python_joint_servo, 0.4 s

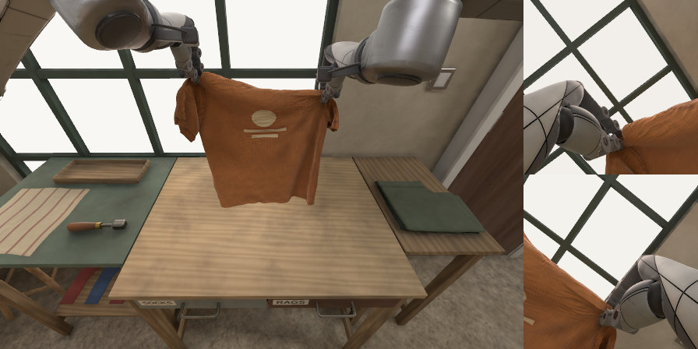R joints 110 71 -77 118 -123 69 -103, 629 -136 1303, 50 4 -87, 86 7 50, 0, tips 17 42 136, 20 58 136, 8 57 137, -11 51 132. L joints 80 57 -28 115 -130 94 -128, 630 140 1345, 49 -4 -87, -86 8 -50, 0, tips 17 -43 135, 26 -55 136, 6 -54 136, -12 -51 131. Torso joints 765. Base. Head 0 39. Camera 142 1 1475, 78 0 -63, 0 -100 0
right.servo_j([1.919, 1.244, -1.348, 2.067, -2.154, 1.213, -1.790])
right.gripper.move(0.000)
right.move_thumb(0.017, 0.042, 0.136)
right.move_index(0.020, 0.058, 0.136)
right.move_middle(0.008, 0.057, 0.137)
right.move_ring(-0.011, 0.051, 0.132)
left.servo_j([1.391, 0.992, -0.485, 1.999, -2.275, 1.649, -2.232])
left.gripper.move(0.000)
left.move_thumb(0.017, -0.043, 0.135)
left.move_index(0.026, -0.055, 0.136)
left.move_middle(0.006, -0.054, 0.136)
left.move_ring(-0.012, -0.051, 0.131)
torso.move(0.765)
base.move(0.000, 0.000, 0.000)
head.move(0.001, 0.679)

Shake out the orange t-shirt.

right.servo_j([1.875, 1.234, -1.372, 2.150, -2.241, 1.233, -1.692])
right.move_thumb(0.022, 0.077, 0.119)
right.move_index(0.021, 0.038, 0.127)
right.move_middle(0.006, 0.043, 0.130)
left.servo_j([1.342, 0.997, -0.488, 2.074, -2.299, 1.654, -2.186])
left.move_thumb(0.021, -0.076, 0.119)
left.move_index(0.021, -0.035, 0.127)
left.move_middle(0.005, -0.043, 0.131)
torso.move(0.763)
